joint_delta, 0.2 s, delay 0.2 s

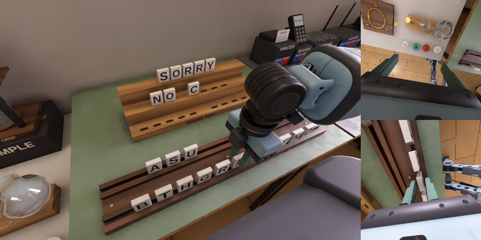R joints 123 68 -93 141 92 -89 -16, 338 -262 921, 0 0 -100, -100 1 0, 24. L joints 13 119 35 111 122 -95 35, 402 381 1117, 0 0 -100, 0 -100 0, 110. Torso joints 387. Base. Head -24 46. Camera 195 -33 1291, 63 -28 -72, -41 -91 0

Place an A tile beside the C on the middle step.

R483500491501475511501476 B500500500
